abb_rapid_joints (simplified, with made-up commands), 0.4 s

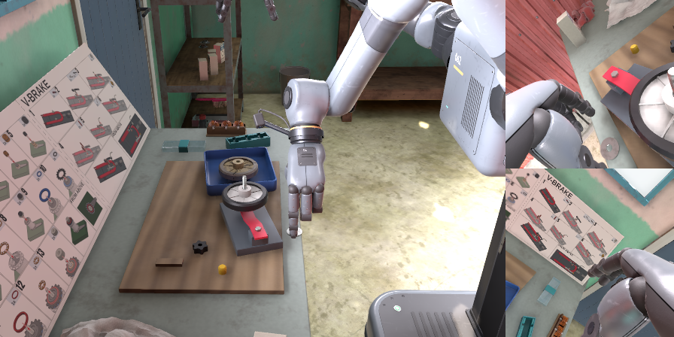R joints 84 71 -39 90 -103 96 -146, 575 -193 332, 0 0 -100, 100 0 0, 96, tips 17 -13 122, 29 106 123, 6 107 125, -18 107 121. L joints 139 36 -140 123 118 -67 165, 470 184 43, 0 0 -100, 4 -100 0, 50, tips 17 -4 125, 28 -92 127, 6 -50 104, -13 -40 67. Torso joints 470. Camera 522 952 581, 4 -87 -49, -100 -3 -1
T_ROB_R: MoveAbsJ [83.7,70.8,-39.1,89.5,-102.5,95.8,-145.5], v10, fine, tool0;
T_ROB_R: g_MoveTo 96.0;
T_ROB_R: Set_thumb [16.8,-12.7,121.9];
T_ROB_R: Set_index [29.1,106.0,123.5];
T_ROB_R: Set_middle [5.6,107.0,124.6];
T_ROB_R: Set_ring [-18.0,106.8,121.1];
T_ROB_L: MoveAbsJ [139.3,35.9,-139.7,123.1,118.2,-66.6,164.6], v10, fine, tool0;
T_ROB_L: g_MoveTo 50.4;
T_ROB_L: Set_thumb [16.7,-4.1,124.9];
T_ROB_L: Set_index [27.6,-91.8,126.9];
T_ROB_L: Set_middle [5.6,-50.1,103.6];
T_ROB_L: Set_ring [-13.1,-40.3,66.6];
Set_torso [469.9];

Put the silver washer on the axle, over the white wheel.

T_ROB_L: g_MoveTo 70.1;
T_ROB_L: Set_thumb [16.7,12.4,122.3];
T_ROB_L: Set_index [28.8,-105.1,124.1];
T_ROB_L: Set_middle [5.6,-43.6,76.2];
T_ROB_L: Set_ring [-13.2,-40.3,66.0];
